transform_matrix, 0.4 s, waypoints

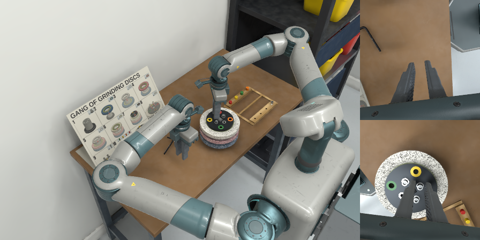R 527 -232 131, 0 0 -100, 74 -68 0, 20. L 493 39 147, 0 0 -100, -100 7 0, 22. Base. Camera -75 694 1275, 45 -51 -73, -77 -64 -2
right matrix: 0.678 0.735 0.003 0.527 0.735 -0.678 0.000 -0.232 0.002 0.003 -1.000 0.131; gripper: 0.020
left matrix: -0.074 -0.997 -0.001 0.493 -0.997 0.074 -0.001 0.039 0.001 0.001 -1.000 0.147; gripper: 0.022
base: 0.000 0.000 0.000

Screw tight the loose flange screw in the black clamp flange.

right matrix: 0.653 0.757 0.008 0.527 0.757 -0.653 -0.002 -0.232 0.004 0.007 -1.000 0.131; gripper: 0.000
left matrix: -0.069 -0.998 0.002 0.494 -0.998 0.069 0.000 0.039 0.000 -0.002 -1.000 0.148
